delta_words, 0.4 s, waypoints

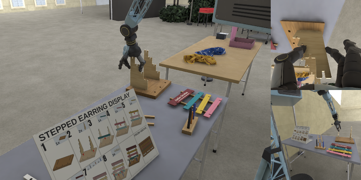R 2 487 1342, 13 96 26, -87 -2 49, 60, tips 0 -43 176, 30 97 176, 0 40 178, -30 97 176. Base. Camera 662, 1 44 90, 100 -1 0

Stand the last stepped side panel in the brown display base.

R left 1 down 11 near 1 tipright 1 close 15t500522495i500500500m500466490r500500500 B500500500
